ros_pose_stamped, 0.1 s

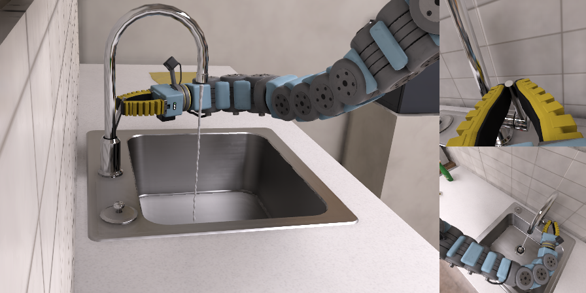R 557 491 133, -33 94 -2, 94 33 7, 7. Base. Camera -532 562 474, 90 -25 -37, -24 -97 7
pose: {position: {x: 0.5571, y: 0.4908, z: 0.1327}, orientation: {x: -0.394, y: -0.597, z: -0.423, w: 0.557}}
gripper: {position: 0.0072}
base: {forward: 0.0000, left: 0.0000, turn_left: 0.000}

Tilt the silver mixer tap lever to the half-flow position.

pose: {position: {x: 0.5570, y: 0.4908, z: 0.1327}, orientation: {x: -0.394, y: -0.597, z: -0.423, w: 0.556}}
gripper: {position: 0.0016}
base: {forward: -0.0002, left: 0.0000, turn_left: 0.000}
